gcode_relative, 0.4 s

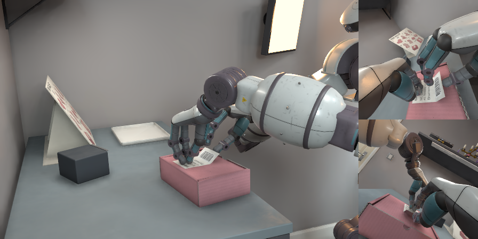R 749 129 969, 68 20 -71, 68 18 71, 23, tips 21 36 153, 30 80 155, 6 80 154. L 826 152 947, 9 -12 -99, -59 79 -15, 0, tips 21 -55 151, 31 -66 155, 6 -63 154. Base. Camera 1026 1145 1283, -18 -96 -22, -98 19 -5

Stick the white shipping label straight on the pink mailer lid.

T1 G91 G1 X-9.6 Y-2.9 Z0.8 A0.0 B0.0 C0.0 S23.2
T2 M100 (thumb) 0.5 -1.3 0.6
